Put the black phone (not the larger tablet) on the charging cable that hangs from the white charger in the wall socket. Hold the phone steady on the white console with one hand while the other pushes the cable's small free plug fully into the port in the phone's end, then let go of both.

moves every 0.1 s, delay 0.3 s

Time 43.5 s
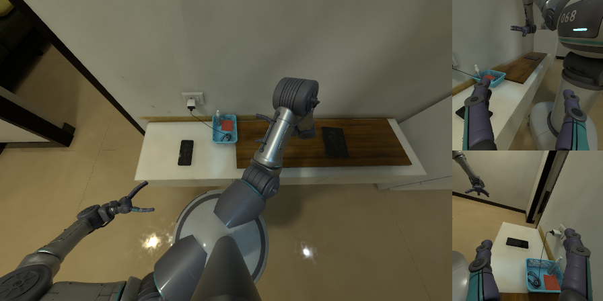C566 R532621330401512509504463593083t500450596i508549597m492549597e544570320 L432638269590513541540508409083t500550596i508451597m492451597e405592216

hold
R493504499502498497500
R483511498506496492500
R476516498508494488500
R473518498509493487500
R472518498509493486500
R472518498509493486500
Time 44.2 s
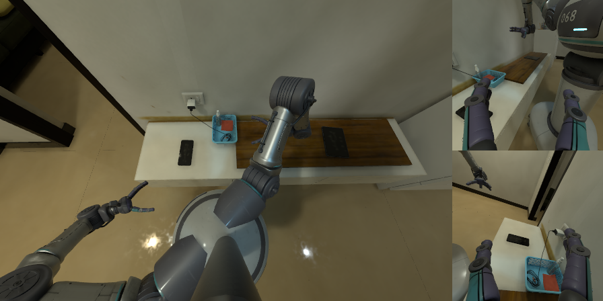C566 R527625329402519506497457590083t500450596i508549597m492549597e542569320 L432639269590513541540508409083t500550596i508451597m492451597e405592216

R472518498509493487500
R472518498509493487500
R472518497509493486500
R472518498509493486500
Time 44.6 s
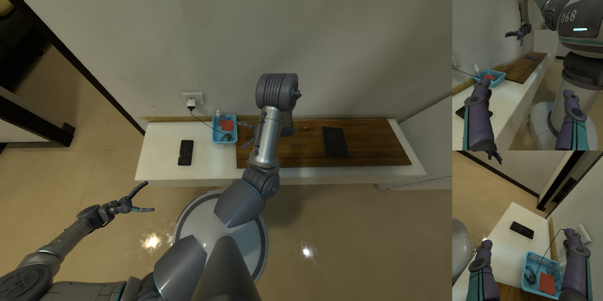C566 R515633328408539500478448582083t500450596i508549597m492549597e532567320 L432639269590513541540508409083t500550596i508451597m492451597e405592216

R473518498509493487500
R473518498509493487500
R472518498510493487500
R472518497510493487500
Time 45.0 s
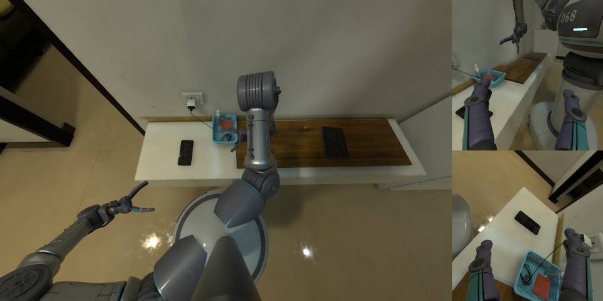C566 R502642327418558497458444571083t500450596i508549597m492549597e520566319 L432639269590513541540508409083t500550596i508451597m492451597e405592216

R472518497509493487500
R472518497509493486500
R472518498509493486500
R472518498509493487500
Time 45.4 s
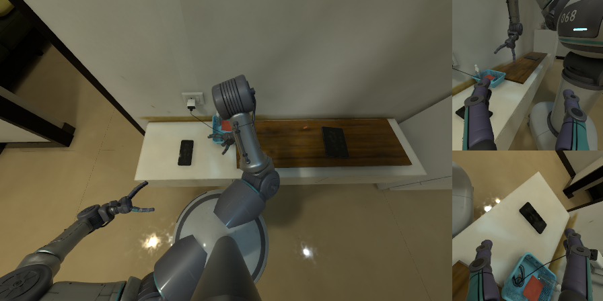C566 R490650326432573498439445557083t500450596i508549597m492549597e506567315 L432639269590513541540508409083t500550596i508451597m492451597e405592216

R472519497509493487500e474510481
R472519497509493487500e482508485
R472518497509493487500e482510485
R472518497509493487500
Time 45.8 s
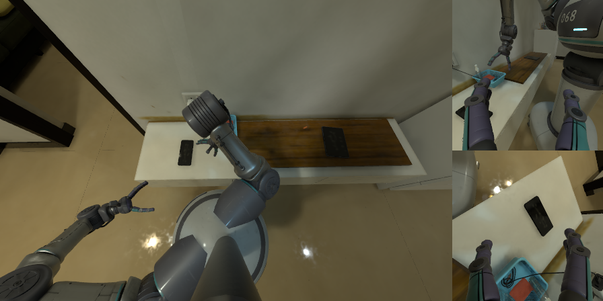C566 R477663322449586503422453542083t500450596i508549597m492549597e490575303 L432643266590513542541508409083t500550596i508451597m492451597e405596212

R472519497509493487500
R472519497509493487500
R472519497509493486500
R472519497509493486500
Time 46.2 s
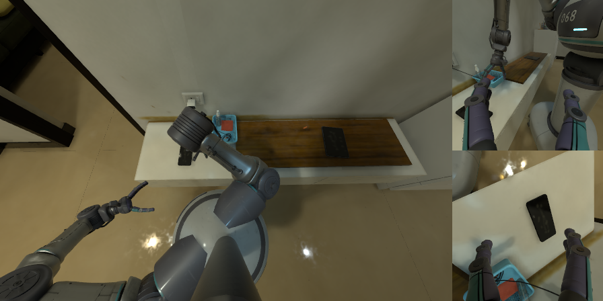C566 R465672321467594511410465527083t500450596i508549597m492549597e481580296 L432643266590513542541508409083t500550596i508451597m492451597e405596212

R471518498510493488500
R471517500511493488500
R474517498509493487500
R477516498508494488500
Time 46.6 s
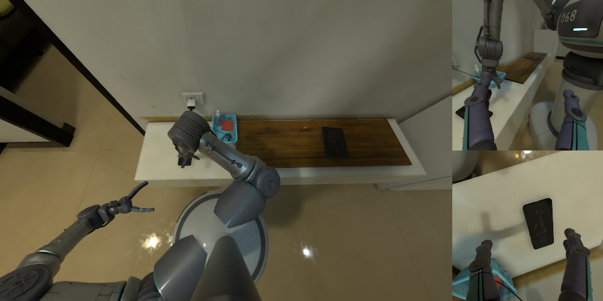C566 R452681319485596521403482513083t500450596i508549597m492549597e478587299 L432643266590513541541508409083t500550596i508451597m492451597e405596212

R484511498505496492500
hold
R499500500501500499500
hold
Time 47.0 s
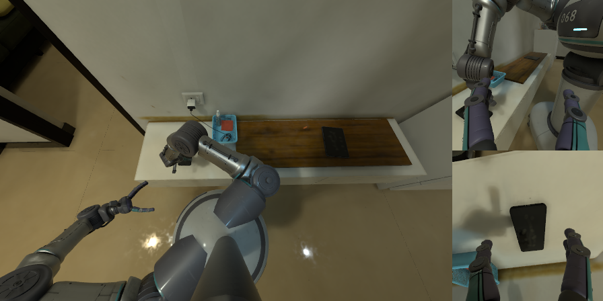C566 R442684322499594533400498503083t500450596i508549597m492549597e475597305 L432639269590513541540508409083t500550596i508451597m492451597e405592216

hold
R501501502
R501508511
R500516520
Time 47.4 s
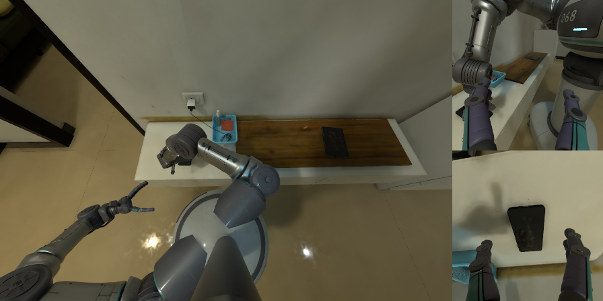C566 R441689318501594534400500501083t500450596i508549597m492549597e474604301 L432643266590513542541508409083t500550596i508451597m492451597e405596212

R500522525
R500525526500499500500
R500525520
R500524513
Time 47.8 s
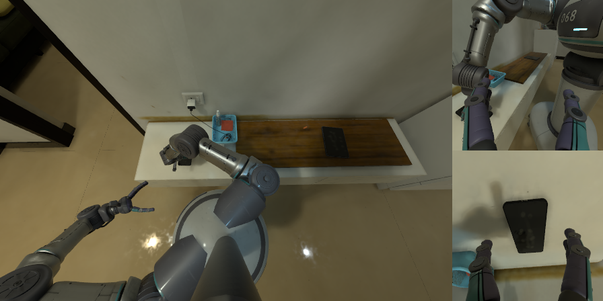C566 R441694324501594534400500502083t500450596i508549597m492549597e475609303 L432643266590513542541508409083t500550596i508451597m492451597e405596212

R501520507
R501514504
R500507502
R500502500
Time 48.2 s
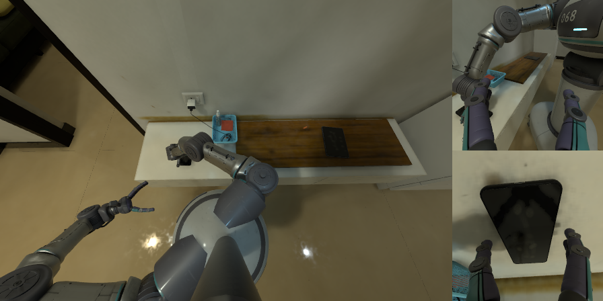C566 R441705332501594534400501501083t500450596i508549597m492549597e478623306 L432643266590513542541508409083t500550596i508451597m492451597e405596212

hold
hold
R500500500t500502500i500498500m500498500 L500503503505504503500
R500501500t500505500i500495500m500495500 L501507506511509506500
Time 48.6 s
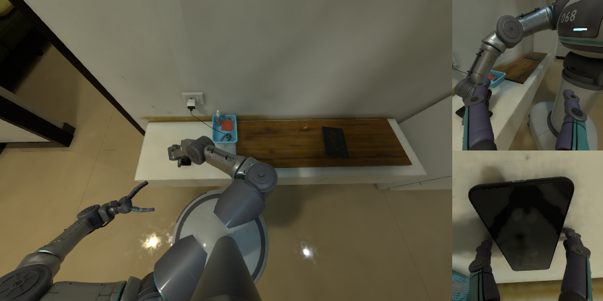C566 R441708333501594534400500501083t500450596i508549597m492549597e479629305 L432643266590513542541508409083t500550596i508451597m492451597e405596212

L501509508513511508500
Rt500504500i500495500m500496500 L500509508513511508500
Rt500504500i500494501m500496500 L500509508512510507500
R500500499500499500500t500502500i500494501m500496500 L501509508512510507500
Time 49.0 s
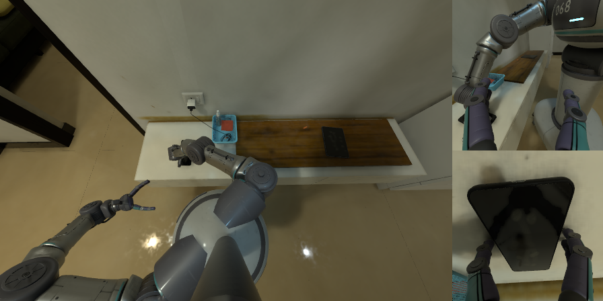C566 R441708333501594534400500501081t500454596i508547597m492545597e479629305 L432645267593514535532520407083t500550596i508451597m492451597e405598215

R503500497500493500500t500498500i500494501m500496500 L501509507513510508500
R506500495500487500500i500494500m500501500 L501509507512510508500
R507500493500484500500i500494500 L501509507512510508500
R508500493500483500500i500494500 L501509508513511508500
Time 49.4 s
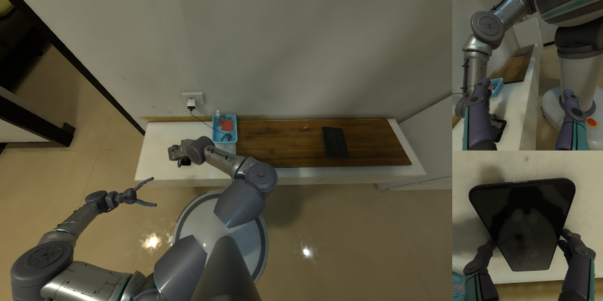C566 R441708332498594534400500496076t500455596i508544596m492542597e478627306 L432650271595521522511543410083t500550596i508451597m492451597e406603224

R508500493500482500500t500510502i500493502m500493501e499488503 L501508508512511507500
R507500494500483500500t500520502i500487502m500485501 L501508507512510507500
R507500494500483500500t500527501i500481502m500480501 L500509507513510508500
R507500494500483499500i500478501m500483501e497491497 L500509507512510508500
